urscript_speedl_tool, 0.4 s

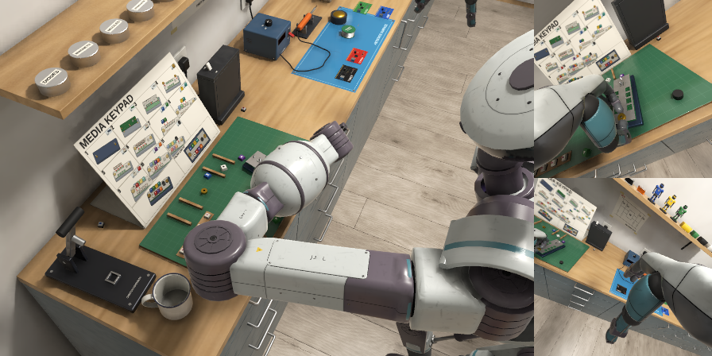R 486 692 1162, 0 100 0, -86 0 51, 119, tips 21 -14 152, 30 130 154, 6 130 155. L 71 1057 883, 1 100 1, 91 -1 -41, 7, tips 25 -38 133, 26 -78 135, 9 -54 92. Camera 1097, 1 77 64, 100 -1 0

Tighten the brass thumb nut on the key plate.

speedl(in_tool([0.000, 0.000, 0.000, 0.00, 0.00, 0.00]), a=5) # right
rq_move(0) # right
set_thumb([0.000, 0.000, 0.000]) # right
set_index([0.000, 0.000, 0.000]) # right
set_middle([0.000, 0.000, 0.000]) # right
speedl(in_tool([0.000, 0.001, -0.001, 0.01, 0.00, -0.05]), a=5) # left
rq_move(239) # left
set_thumb([-0.001, -0.003, 0.001]) # left
set_index([0.000, 0.000, 0.000]) # left
set_middle([0.000, 0.000, 0.002]) # left
